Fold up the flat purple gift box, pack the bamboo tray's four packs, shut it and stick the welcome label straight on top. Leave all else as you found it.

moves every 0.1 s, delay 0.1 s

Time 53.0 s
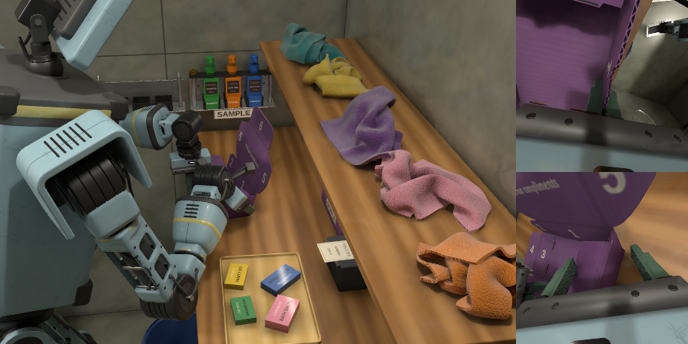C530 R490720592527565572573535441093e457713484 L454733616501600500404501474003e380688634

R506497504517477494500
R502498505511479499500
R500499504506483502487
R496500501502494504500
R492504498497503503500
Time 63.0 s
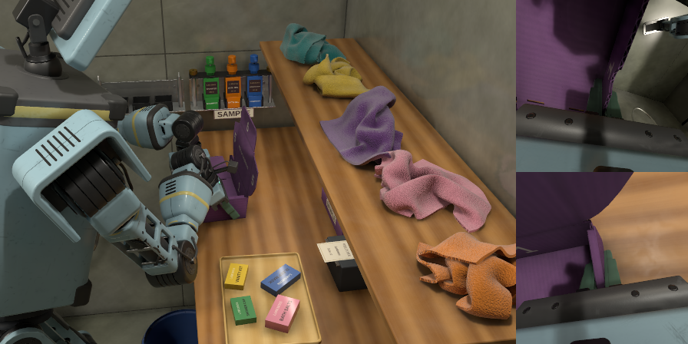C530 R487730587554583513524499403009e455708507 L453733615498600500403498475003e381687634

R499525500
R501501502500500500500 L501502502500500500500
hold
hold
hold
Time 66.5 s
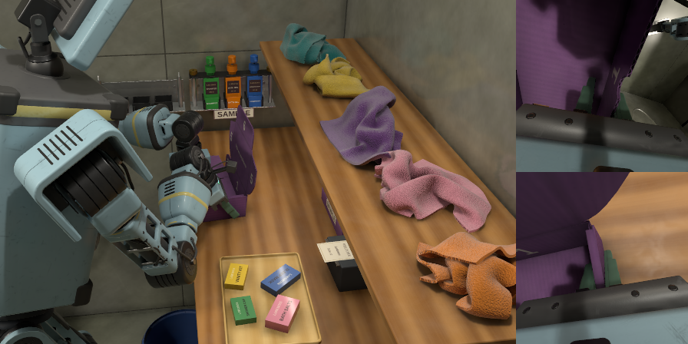C530 R487730588555582515526501403009e454708506 L454733615499600500403499474023e380688634

hold
hold
hold
hold
hold
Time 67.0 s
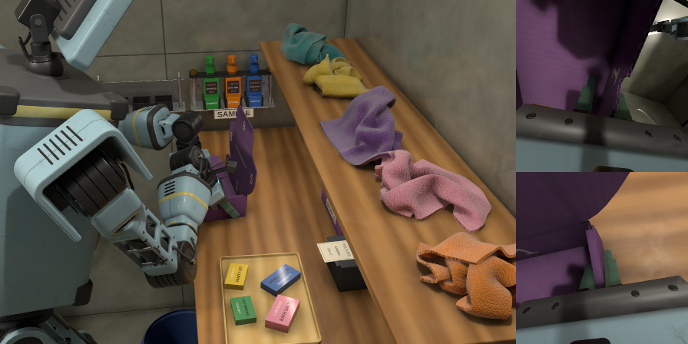C530 R487730588555582515526501403009e454708506 L454733615499600500403499474023e380688634

hold
hold
hold
R498509497500500495500 L500481501498498501500e504489507
R498504497 L501463501496495502500e508474517
R499503497 L501461501492489503500e508469519
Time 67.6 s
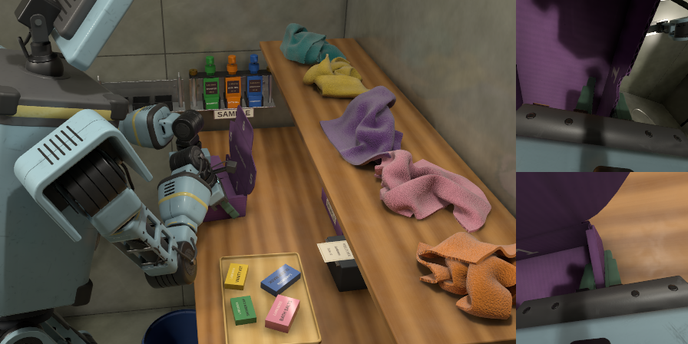C530 R486730588555582515526501403009e454708506 L453730615499600498404498473023e381686635

L501468501488482505500e506472515
L503471502486478506500e504474513
R501505496 L505473503485478506496e504481509
R502505482 L508475505484478506500e505489504
R505505467 L511478507485478507496e506489503
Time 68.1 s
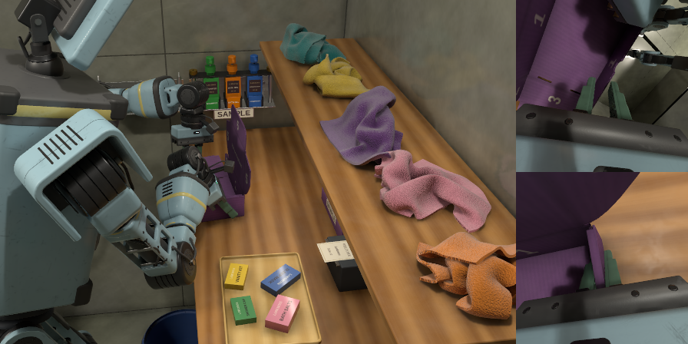C530 R486729588556581515526500403009e454709506 L455712616494597477418482446022e384672643

R507504460500501496500 L516482508485478506496e508487502
R507504459 L520487510485479506500e510491499
R506504460500501496500 L521491511486479506496
R506504459 L523493511486478506500
R507504459500501496500e504503458 L524493510485478506497
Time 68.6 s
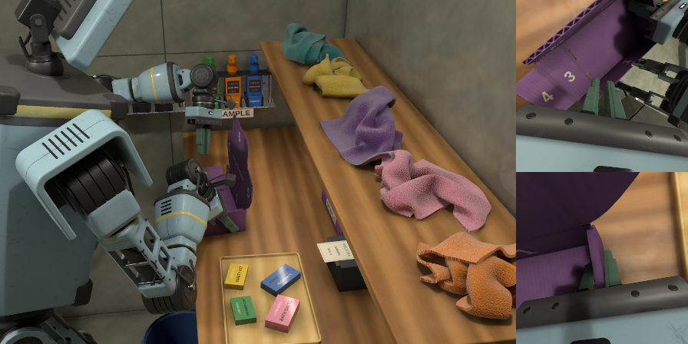C530 R487730569555582515525500403009e455713489 L464703621499586449448456427011e389667643

R506504461500501496500e504501460 L525495509485478506500
R505504475 L525496507486478506497
L526496507486478506500
R503504497 L526496507486479505500
L527497505486479505500
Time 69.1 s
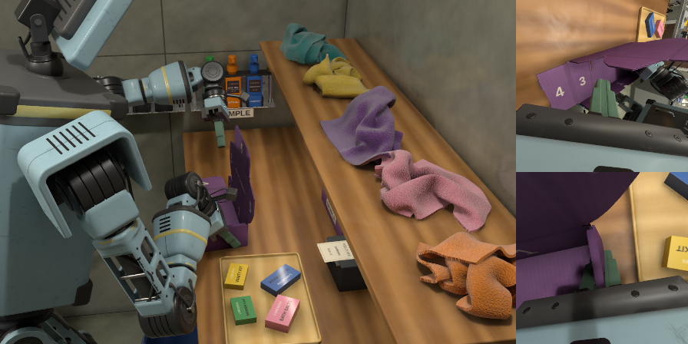C530 R488730555556582514524500403009e456714476 L477699626515570430486431429000e397666639

L528497500487480505500
L528498494489483505500
L523501482494490503500
L518503472
L510504479
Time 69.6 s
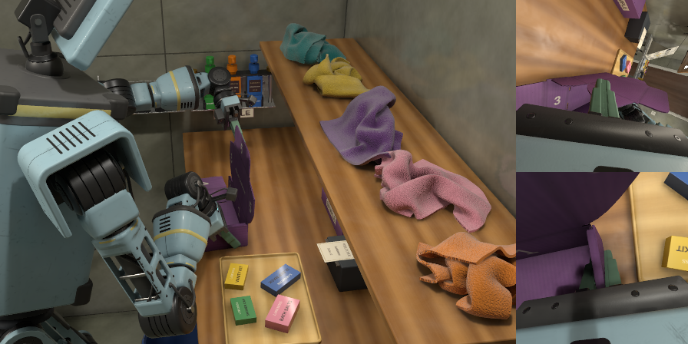C530 R488730555556582514524500403009e456714476 L492697624533556425513418445000e403667633

hold
L500501500
hold
R503503498500500496510 L498501498
L489501490500501500500
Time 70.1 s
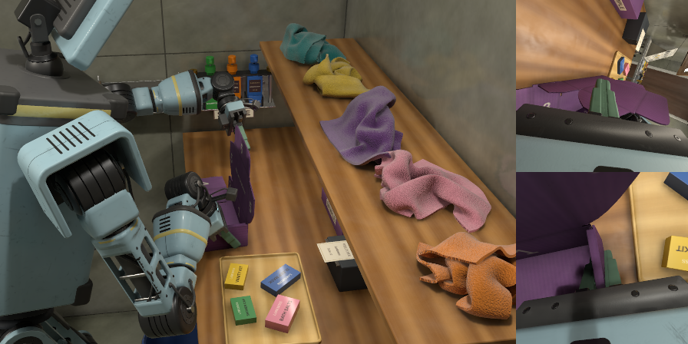C530 R488730555556582514524500403009e456714476 L494698618534556425513418444000e404668632

R503501498 L478501481500502501500
L473501480500504502500
L472501483499505503500
R502503498500500497496 L473502487499505504500
L474503489499504503500
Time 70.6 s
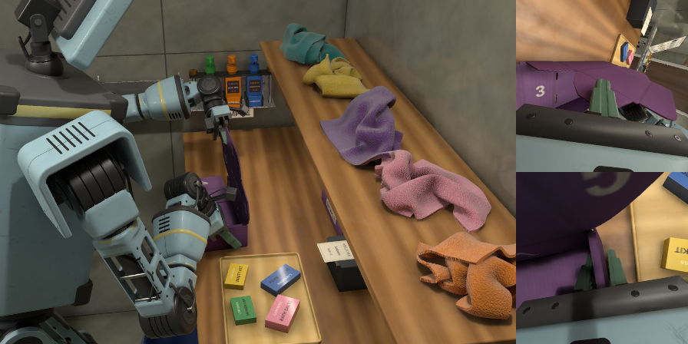C530 R489729554557581514524500403019e456714476 L481698609528557423513418444000e393676635

R502503498500501498496 L484502494499503502500
R502503498
R503503497500502498497 L500501499
L500501499
R503503497499502498497
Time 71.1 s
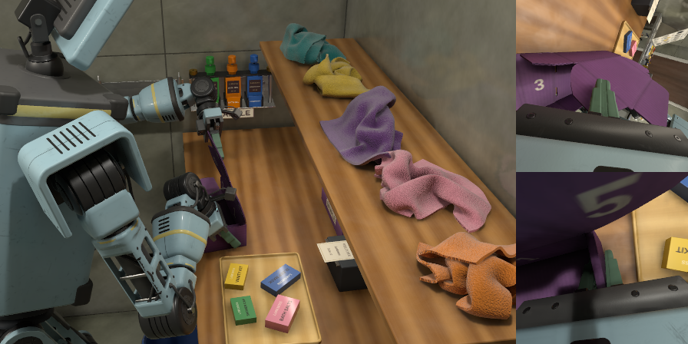C530 R488729555557581515525501403011e456714475 L476699607524557422513418444000e388679637

hold
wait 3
R503511497499502497497
R504518497500502497497
R503520497499502498497
hold
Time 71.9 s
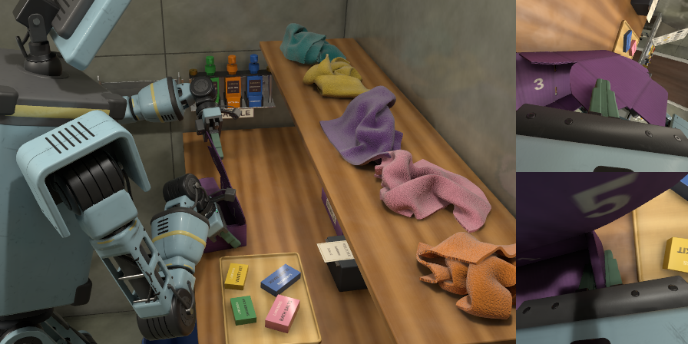C530 R488730555557581517525502403011e456714474 L475699607524557422513418444000e388679637

R504518497498502496500
R504517497498502495497
R505517497498502495497
R505517497499502495497
hold
R505519497
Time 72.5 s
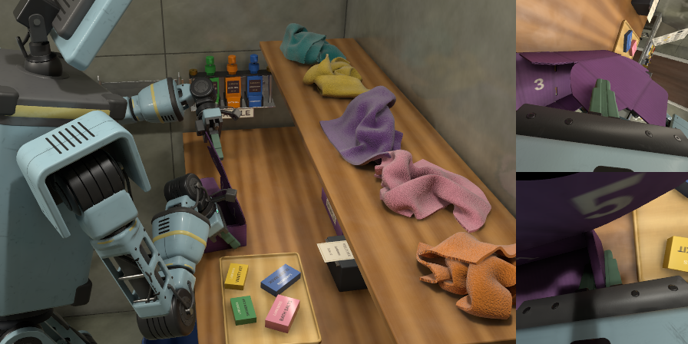C530 R488730555556581516526502403010e456714475 L475699607524557422513418444000e388679637

R505520497
R505521497
hold
hold
hold
R505522497
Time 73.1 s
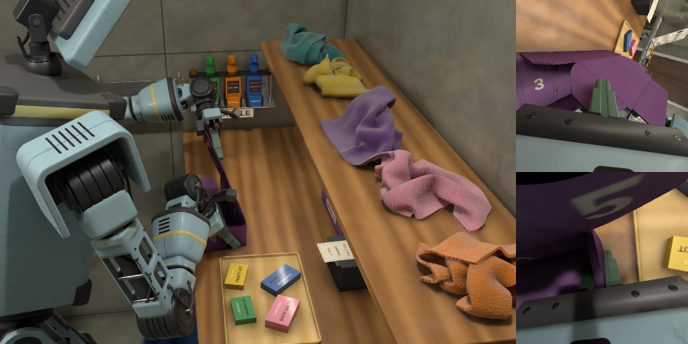C530 R488730555555582516526502403010e456714475 L475699607524557422513418444000e388679637

hold
hold
hold
R505522497
R505521497499502495495
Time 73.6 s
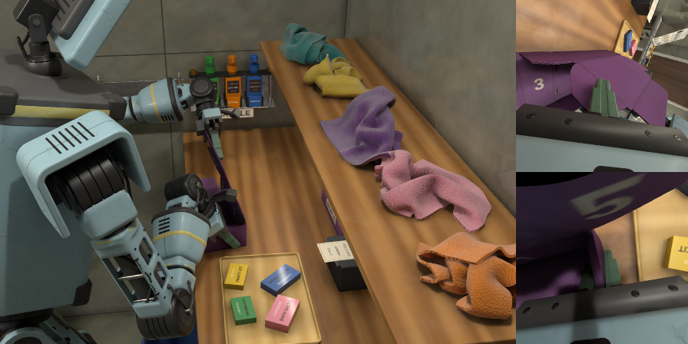C530 R488730555555582516526502403010e456714475 L475699607524557422513418444000e388679637

R505512497
R505503497
R504501497
hold
R505502497
